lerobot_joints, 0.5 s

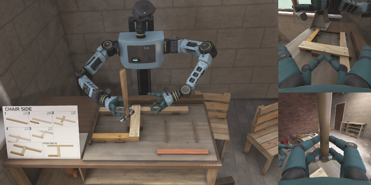R joints 60 40 -56 83 130 -22 26, 674 -73 240, 60 80 0, 80 -60 1, 16, tips 18 -16 130, 19 16 131, -19 17 131, -19 -17 130. L joints 113 47 -137 98 -153 -35 -29, 532 63 140, 21 -93 -30, -97 -22 0, 112, tips 19 92 115, 19 -93 115, -19 -9 131, -19 8 131. Torso joints 610. Base. Camera 1608 74 1083, -79 -6 -61, -3 100 -6
{"right_j1.pos": 60.0, "right_j2.pos": 40.1, "right_j3.pos": -55.6, "right_j4.pos": 82.7, "right_j5.pos": 130.3, "right_j6.pos": -21.5, "right_j7.pos": 26.0, "right_grip.pos": 14, "right_thumb_x.pos": 18.2, "right_thumb_y.pos": -16.2, "right_thumb_z.pos": 130.2, "right_index_x.pos": 18.6, "right_index_y.pos": 16.0, "right_index_z.pos": 130.6, "right_middle_x.pos": -18.6, "right_middle_y.pos": 16.9, "right_middle_z.pos": 130.6, "right_ring_x.pos": -18.6, "right_ring_y.pos": -17.1, "right_ring_z.pos": 130.3, "left_j1.pos": 112.6, "left_j2.pos": 46.7, "left_j3.pos": -136.6, "left_j4.pos": 98.1, "left_j5.pos": -152.7, "left_j6.pos": -34.9, "left_j7.pos": -29.3, "left_grip.pos": 100, "left_thumb_x.pos": 18.8, "left_thumb_y.pos": 91.9, "left_thumb_z.pos": 115.2, "left_index_x.pos": 18.6, "left_index_y.pos": -92.9, "left_index_z.pos": 114.6, "left_middle_x.pos": -18.6, "left_middle_y.pos": -8.8, "left_middle_z.pos": 131.5, "left_ring_x.pos": -18.6, "left_ring_y.pos": 8.3, "left_ring_z.pos": 131.3, "t1.pos": 610.1, "forward.pos": 0.0, "left.pos": 0.0, "turn_left.pos": 0.0}

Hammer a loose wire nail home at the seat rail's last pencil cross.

{"right_j1.pos": 60.0, "right_j2.pos": 40.2, "right_j3.pos": -55.6, "right_j4.pos": 83.0, "right_j5.pos": 130.3, "right_j6.pos": -21.5, "right_j7.pos": 26.1, "right_grip.pos": 1, "right_thumb_x.pos": 18.2, "right_thumb_y.pos": 8.0, "right_thumb_z.pos": 119.1, "right_index_x.pos": 17.6, "right_index_y.pos": -20.9, "right_index_z.pos": 106.7, "right_middle_x.pos": -19.6, "right_middle_y.pos": -21.1, "right_middle_z.pos": 105.6, "right_ring_x.pos": -19.6, "right_ring_y.pos": 19.9, "right_ring_z.pos": 107.3, "left_j1.pos": 92.9, "left_j2.pos": 33.7, "left_j3.pos": -123.0, "left_j4.pos": 72.1, "left_j5.pos": -141.9, "left_j6.pos": -37.8, "left_j7.pos": -36.4, "left_grip.pos": 100, "left_thumb_x.pos": 18.8, "left_thumb_y.pos": 92.0, "left_thumb_z.pos": 115.2, "left_index_x.pos": 18.6, "left_index_y.pos": -92.6, "left_index_z.pos": 114.7, "left_middle_x.pos": -18.6, "left_middle_y.pos": -8.4, "left_middle_z.pos": 131.4, "left_ring_x.pos": -18.6, "left_ring_y.pos": 7.8, "left_ring_z.pos": 131.2, "t1.pos": 610.3, "forward.pos": 0.0, "left.pos": 0.0, "turn_left.pos": 0.0}
